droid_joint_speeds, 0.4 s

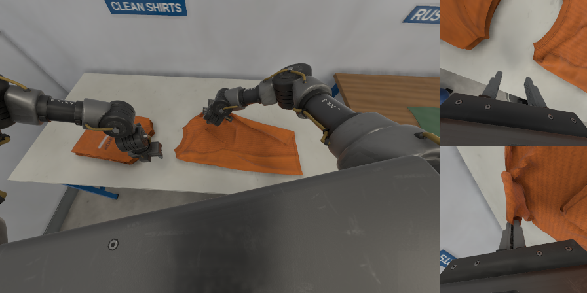R joints 72 10 -112 75 -34 -54 66, 675 -81 127, 75 -3 -67, -64 26 -72, 3. L joints 89 26 -125 115 -59 -25 -10, 449 213 142, 17 4 -98, -10 -99 -5, 48. Torso joints 889. Base. Head -12 62. Camera 113 -13 765, 46 -10 -88, -21 -98 0

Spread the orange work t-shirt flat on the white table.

[-0.07, -0.13, -0.53, 0.50, 0.47, -0.62, 0.05, 1.00, 0.00, 0.00, 0.00, 0.00, 0.00, 0.00, 0.00, 0.57, 0.001, 0.000, 0.000, 0.000, 0.00, 0.00]
